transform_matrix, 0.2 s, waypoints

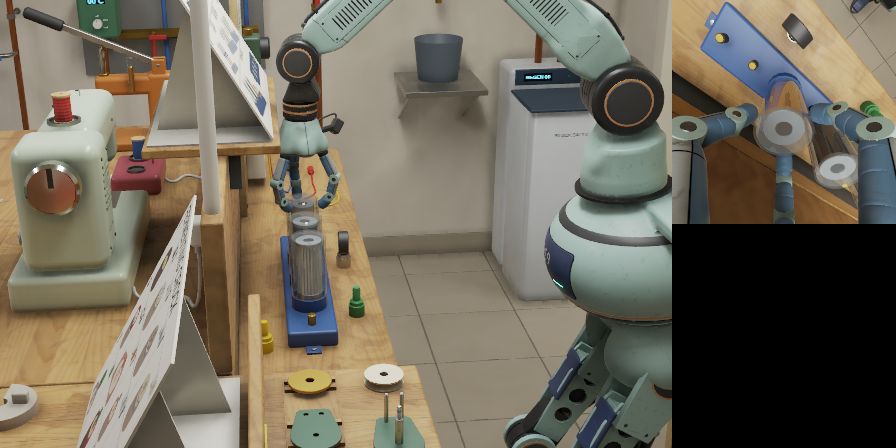R 517 -63 124, 1 0 -100, -20 98 0, 56, tips 0 -36 146, 31 18 146, -31 18 146. Base. Camera 603 1614 747, -8 -92 -37, -100 9 -2
matrix: -0.981 -0.196 0.006 0.517 -0.196 0.981 0.001 -0.063 -0.006 0.000 -1.000 0.124; gripper: 0.056; thumb: 0.000 -0.036 0.146; index: 0.031 0.018 0.146; middle: -0.031 0.018 0.146
base: 0.000 0.000 0.000

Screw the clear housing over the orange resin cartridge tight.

matrix: -0.981 -0.195 0.006 0.516 -0.195 0.981 0.001 -0.063 -0.006 0.000 -1.000 0.125; gripper: 0.039; thumb: 0.000 -0.026 0.144; index: 0.019 0.011 0.143; middle: -0.020 0.011 0.143
